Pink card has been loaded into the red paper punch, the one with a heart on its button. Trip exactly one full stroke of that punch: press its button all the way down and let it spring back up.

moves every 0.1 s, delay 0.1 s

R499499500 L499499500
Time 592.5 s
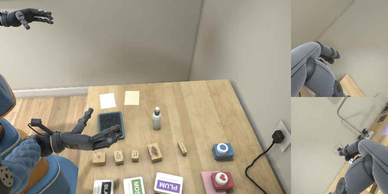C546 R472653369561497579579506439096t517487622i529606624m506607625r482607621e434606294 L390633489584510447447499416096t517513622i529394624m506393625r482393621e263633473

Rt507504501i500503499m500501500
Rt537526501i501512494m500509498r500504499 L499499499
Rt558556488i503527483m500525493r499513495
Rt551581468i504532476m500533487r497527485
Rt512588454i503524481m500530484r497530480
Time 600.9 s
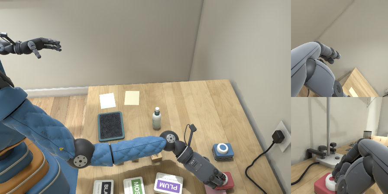C546 R572701344572569495531461413000t524544581i524548624m506544575r487540567e454670350 L390670489584510447447499416096t517513622i529394624m506393625r482393621e262670475

R494517503
R494522503
R494527502
R493531501
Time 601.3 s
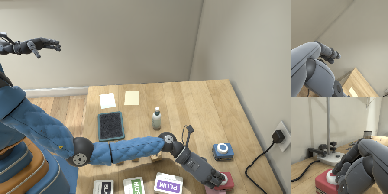C546 R571703346574567494530459414000t523544581i524554626m506544575r487540567e453670351 L389670489584509447447499416096t517513622i529394624m506393625r482393621e262670475

R494533500i499490497
R494534499i499487496
R495534498i499484495
Ri498480494
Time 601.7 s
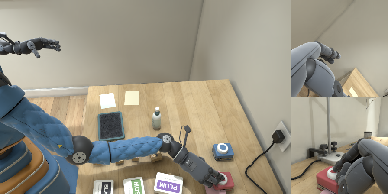C546 R570704347576565494530458414000t523544581i525561627m506544575r487540567e453671352 L389670490584509447447499416096t517513622i529394624m506393625r482393621e262670475

Ri498477493
Ri498475492
R496529496
R497522496i498475491
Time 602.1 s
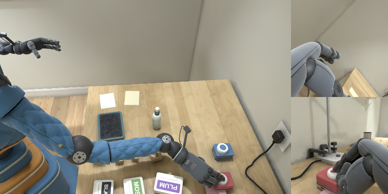C546 R570704347576565494529457414000t523544581i525559627m506544575r487540567e453671352 L389670489584509447446499416096t517513622i529394624m506393625r482393621e263670474

R500513494i498474490
R502501493i498474489
R502489494i498478490
R499477497i498480490
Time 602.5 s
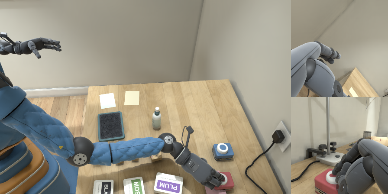C546 R571702345573568494531460414000t523544581i523544623m506544575r487540567e454670350 L390670489584510447446499416096t517513622i529394624m506393625r482393621e262670475

R495468499e497498489
R489459500i500501501e494500486
R482456500i500505503e491503486
R476459502i500505502e488506486
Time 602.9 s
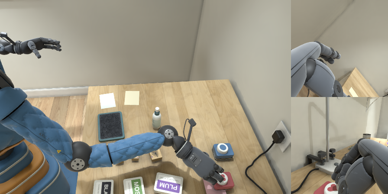C546 R568688345572569495531461413000t523543581i523542622m506544575r487540567e451671344 L390670489584510447446499416096t517513622i529394624m506393625r482393621e262670475

R471462502i500502501e486506487
R466466502i500502501
R464469502
R468477502
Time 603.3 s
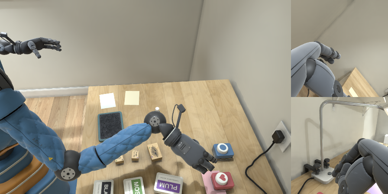C546 R555672346572569495532461413000t523544581i523547624m506544575r487540567e443674339 L390670489584510447446499416096t517513622i529394624m506393625r482393621e262670475

R476484501
R486492501
R495497500
hold
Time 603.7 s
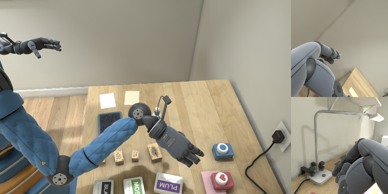C546 R547666346572569495532461413000t523544581i524548624m506544575r487540567e440676337 L390670489584510447446499416096t517513622i529394624m506393625r482393621e262670475

hold
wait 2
Rt500500502i500502501
Rt499498516i501517504m500501511r500499505
Rt497481537i503535504m500512532r500501524
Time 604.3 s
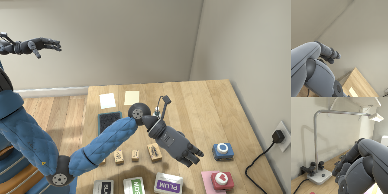C546 R547666346572570495531461413000t523544585i524552625m506543578r487540568e441675337 L390670489584510447446499416096t517513622i529394624m506393625r482393621e262670475

Rt494453540i504545501m500542546r499527549
Rt495449525i504540497m500555537r496554549
Rt497462505m500545516r495563528
Rt499482497i501514496m500524502
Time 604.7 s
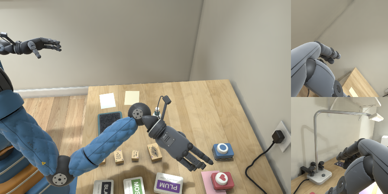C546 R547666346572570495531461413086t517495624i528599626m506594625r484587624e441675337 L390670489584510447446499416096t517513622i529394623m506393625r482393621e262670475

Rm500513499r498519498
Rr499507498
hold
hold
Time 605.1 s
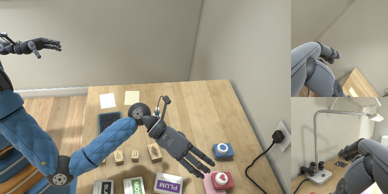C546 R547666346572570495531461413096t517487622i529603625m506607625r482607621e441675337 L390670489584510447446499416096t517513622i529394624m506393625r482393621e262670475

hold
hold
hold
hold
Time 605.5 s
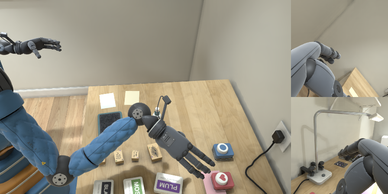C546 R547666346572570495531461413096t517487622i529603624m506607625r482607621e441675337 L390670489584510447446499416096t517513622i529394624m506393625r482393621e262670475

hold
hold
hold
hold
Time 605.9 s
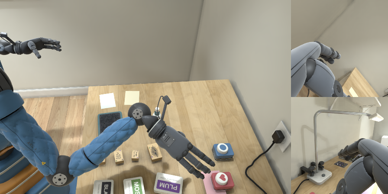C546 R547666346572570495531461413096t517487622i529603624m506607625r482607621e441675337 L390670489584510447446499416096t517513622i529394624m506393625r482393621e262670475

done
